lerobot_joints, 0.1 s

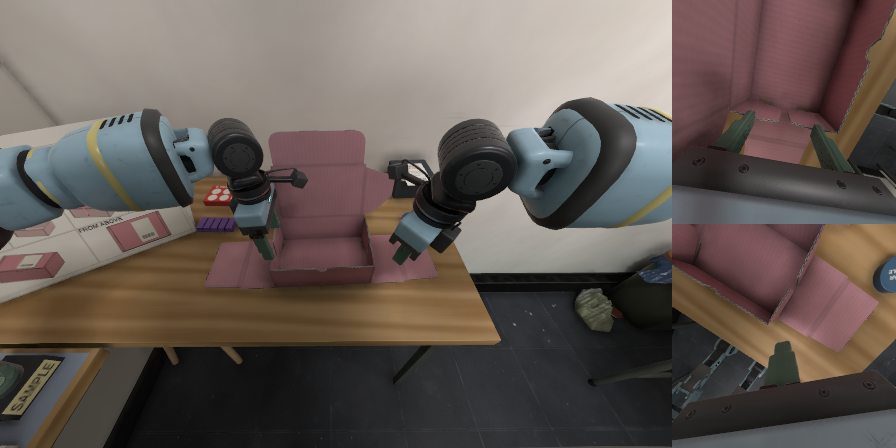R joints 134 41 -97 118 96 -76 30, 461 -123 119, 8 17 -98, 72 -69 -6, 0. L joints 126 33 -95 96 95 -85 -25, 537 135 86, 0 -5 -100, -100 -4 0, 78. Torso joints 333. Base. Head -1 46. Camera 217 -1 455, 70 -1 -72, -1 -100 0
{"right_j1.pos": 133.6, "right_j2.pos": 41.2, "right_j3.pos": -96.7, "right_j4.pos": 117.6, "right_j5.pos": 96.3, "right_j6.pos": -76.3, "right_j7.pos": 30.0, "right_grip.pos": 0, "left_j1.pos": 126.5, "left_j2.pos": 32.8, "left_j3.pos": -94.6, "left_j4.pos": 96.2, "left_j5.pos": 94.7, "left_j6.pos": -84.5, "left_j7.pos": -24.8, "left_grip.pos": 71, "t1.pos": 333.2, "forward.pos": 0.0, "left.pos": 0.0, "turn_left.pos": 0.0, "pan.pos": -0.7, "tilt.pos": 45.8}

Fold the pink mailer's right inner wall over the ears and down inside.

{"right_j1.pos": 133.7, "right_j2.pos": 44.8, "right_j3.pos": -98.8, "right_j4.pos": 113.0, "right_j5.pos": 97.2, "right_j6.pos": -80.0, "right_j7.pos": 38.0, "right_grip.pos": 0, "left_j1.pos": 125.9, "left_j2.pos": 32.6, "left_j3.pos": -95.1, "left_j4.pos": 96.2, "left_j5.pos": 94.2, "left_j6.pos": -84.1, "left_j7.pos": -24.9, "left_grip.pos": 71, "t1.pos": 332.3, "forward.pos": 0.1, "left.pos": 0.0, "turn_left.pos": 0.0, "pan.pos": -0.8, "tilt.pos": 45.7}
